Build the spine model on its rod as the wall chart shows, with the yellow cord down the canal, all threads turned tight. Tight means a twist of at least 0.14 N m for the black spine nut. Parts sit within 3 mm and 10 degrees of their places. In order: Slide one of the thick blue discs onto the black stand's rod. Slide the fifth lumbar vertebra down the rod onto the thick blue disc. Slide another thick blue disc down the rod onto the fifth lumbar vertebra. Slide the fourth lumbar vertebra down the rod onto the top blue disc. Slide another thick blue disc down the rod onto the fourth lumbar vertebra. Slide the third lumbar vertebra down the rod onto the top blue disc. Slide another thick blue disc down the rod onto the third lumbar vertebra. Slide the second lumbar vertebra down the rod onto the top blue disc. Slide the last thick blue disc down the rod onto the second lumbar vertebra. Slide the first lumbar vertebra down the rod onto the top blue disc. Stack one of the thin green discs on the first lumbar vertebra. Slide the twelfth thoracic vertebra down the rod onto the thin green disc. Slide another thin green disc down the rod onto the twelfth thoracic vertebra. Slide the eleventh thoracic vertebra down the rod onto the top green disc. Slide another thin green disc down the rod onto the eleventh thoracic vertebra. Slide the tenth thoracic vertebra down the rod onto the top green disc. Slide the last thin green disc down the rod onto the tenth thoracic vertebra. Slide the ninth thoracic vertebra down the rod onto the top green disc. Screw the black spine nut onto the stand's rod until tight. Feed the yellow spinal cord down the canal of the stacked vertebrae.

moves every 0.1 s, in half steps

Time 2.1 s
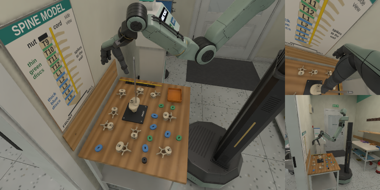C545 R466605402500600500419500559115t519487648i527625649m505626650r484626645e565590409

hold
Rm500498500
Ri497500500m500477498r500488501
Ri495500500m501448482r500451492
Ri493500499m502435455r502429465
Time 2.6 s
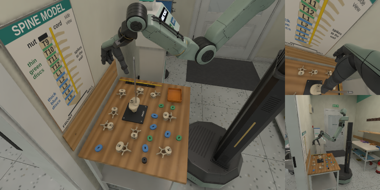C545 R466605402500600500419500559100t519487648i524624649m506587641r483594644e565590409

Rm502452449r503439437
Rm502478463r503470444
Rm501495485
Rm501498492r500500491
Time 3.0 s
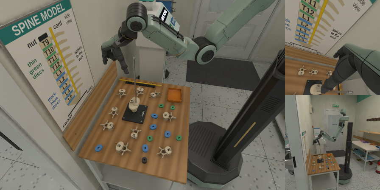C545 R466605402500600500419500559081t520487647i520621650m508553595r486548582e565590409

Ri499500500m500500494r500500497
R506508494500494500500t500503501i500497500
R514518486499486501500t500507501i500494500
R523530478496476501500t500510501i500491500
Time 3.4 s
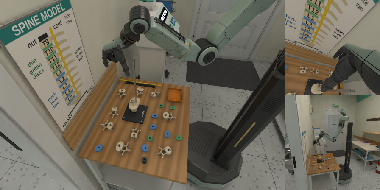C545 R468607400500600499415500552073t520492649i520615650m508553590r486548580e567592409

R530542471494468503500t500511501i500491500
R535548470494466503500t500511500i500490500
R536548471493464501500t500511500i500489498
R536546471492464500500t500510500i500489492
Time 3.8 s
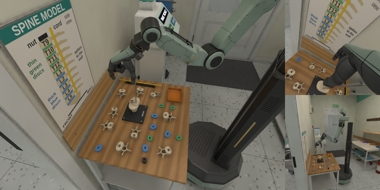C545 R476618393499600495404501527052t520506649i520602649m508553590r486548580e578600413

R535548472490464501500t500508497i501489486
R534548475491464503500t500509491i502491483
R537548478492466500500t501510485i501497492
R539550482490466498500t502510484i501499496
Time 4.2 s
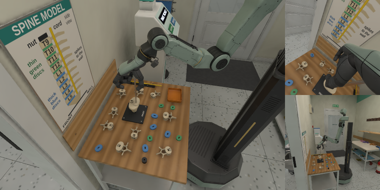C545 R484629387501599489400501500035t521518638i521591633m508553590r486548580e588606417

R538550485489466500500t500510497i501493496m500500498r500500499
R537550487489466500500t499499502i500498497m500499500r500501500
R538552491490464498500t500500497i500501500m500500501
R541554491489464497500t501499493i500503500m500500501r500500501
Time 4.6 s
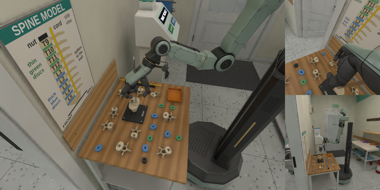C545 R493640384506598482404501473030t521522634i522590631m508552590r486549579e597609422

R540552492489466497500i500501500
R540552492489466497500
R541554494489466494500t500500499
R541554494489466494500
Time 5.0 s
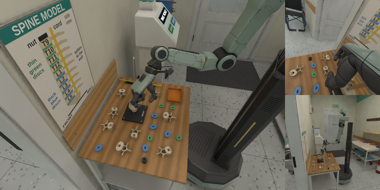C545 R502652382514596477415500448029t522523629i522590631m508553590r486548580e602611424

R543554495490466496500
R544554494490466493500
R544554494492466491500
R544554494492466491500
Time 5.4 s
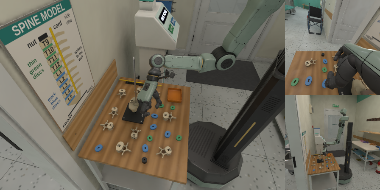C545 R513664380526594476432500427029t522523629i522590631m508553590r486548580e601611426

R544552494492466491500
R544552494492466491500
R547554494492466491500
R545552495493468493500
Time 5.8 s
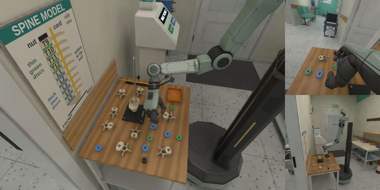C545 R524676379537590478453498412029t522523629i522590631m508553590r486548580e597609426

R543548495495468491500
R535538494496474493500
R524526496497482494500
R516516499499490496500
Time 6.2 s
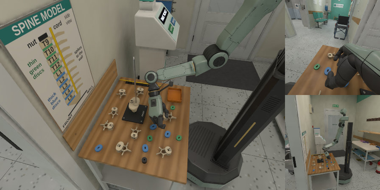C545 R531684378545587483469497405029t522523629i522590631m508553590r486548580e591607425

hold
hold
hold
hold
R500506500
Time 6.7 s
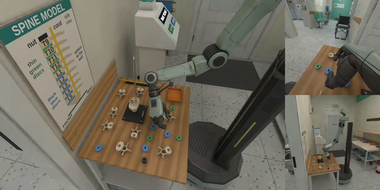C545 R531684378546587483470497405029t522523629i522590631m508553590r486548580e590607425

R500520500e499518499
R500534500e500536500
R500542500e500542500
R500540500e500540500
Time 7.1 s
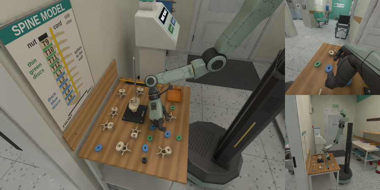C545 R531691378546587483470498405029t522523629i522590631m508553590r486548580e590613425

R500528500e503536500
R500512500e503520500
R500502500
hold
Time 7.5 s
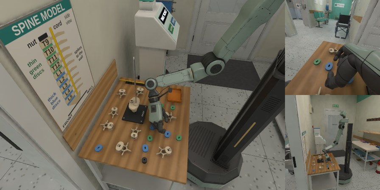C545 R531695378546587483470498405029t522523629i522590631m508553590r486548580e590618425

hold
hold
R509512483500498500500
R516524468500496500500
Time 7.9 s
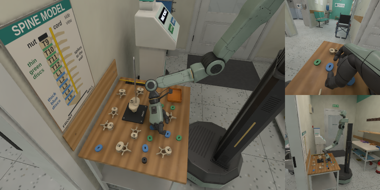C545 R533697376546587484471498404029t522523629i522590631m508553590r486548580e590617424

R516532468
R510536476499498501500
R506532489
R501524499
